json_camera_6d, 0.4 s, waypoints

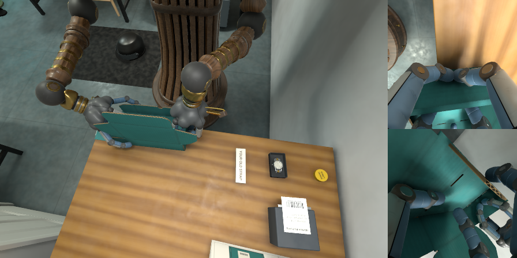R -242 -14 768, 76 36 54, 63 -19 -75, 26, tips 0 -31 176, 84 -1 178, 0 15 179, -78 2 178. L -28 2 754, -12 49 86, 60 73 -33, 13, tips 0 15 174, 12 4 173, -2 -18 171, -17 -3 173. Base. Camera 1531, -4 -39 -92
{"right": {"position": [-0.242, -0.014, 0.768], "rotation": [0.168, -0.912, 0.373, 0.627, -0.193, -0.754], "gripper": 0.026, "thumb": [0.000, -0.031, 0.176], "index": [0.084, -0.001, 0.178], "middle": [0.000, 0.015, 0.179], "ring": [-0.078, 0.002, 0.178]}, "left": {"position": [-0.028, 0.002, 0.754], "rotation": [0.792, -0.476, 0.383, 0.599, 0.728, -0.334], "gripper": 0.013, "thumb": [0.000, 0.015, 0.174], "index": [0.012, 0.004, 0.173], "middle": [-0.002, -0.018, 0.171], "ring": [-0.017, -0.003, 0.173]}, "base": [0.000, 0.000, 0.000]}

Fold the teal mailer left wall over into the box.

{"right": {"position": [-0.239, -0.011, 0.775], "rotation": [0.166, -0.914, 0.370, 0.618, -0.196, -0.761], "gripper": 0.036, "thumb": [0.000, -0.040, 0.180], "index": [0.082, 0.002, 0.180], "middle": [0.000, 0.015, 0.179], "ring": [-0.073, 0.002, 0.178]}, "left": {"position": [-0.029, 0.004, 0.758], "rotation": [0.793, -0.482, 0.372, 0.599, 0.726, -0.338], "gripper": 0.000, "thumb": [0.000, 0.005, 0.168], "index": [-0.002, -0.003, 0.164], "middle": [0.002, -0.008, 0.165], "ring": [-0.007, 0.003, 0.168]}, "base": [0.000, 0.000, -0.001]}
